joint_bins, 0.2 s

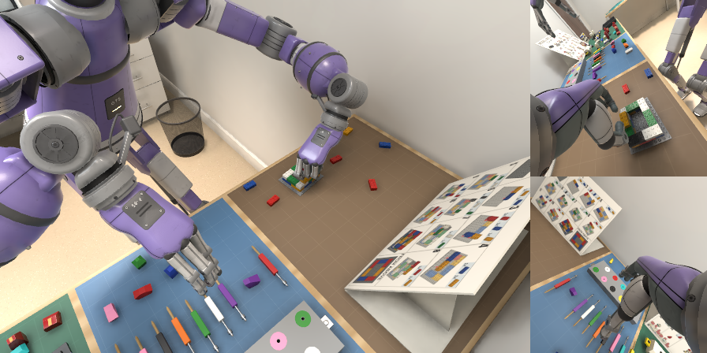R joints 69 62 -34 143 -129 97 -119, 419 -206 225, 0 0 -100, 100 0 0, 96, tips 15 -12 123, 21 106 124, 4 106 125, -13 107 122. L joints 66 49 -47 93 94 -78 -72, 450 188 46, 0 0 -100, 16 99 0, 11, tips 17 -29 106, 17 -66 108, 6 -43 70, -10 -40 65. Torso joints 405. Base. Camera 658 -331 655, -37 55 -75, 85 52 -4

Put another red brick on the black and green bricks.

128 128 128 128 128 128 128 255 128 128 128 128 128 128 128 128 128 128 128 128 116 148 135 140 126 159 165 43 128 128 128 128 128 128 128 127 129 128 128 128 128 128 128 128
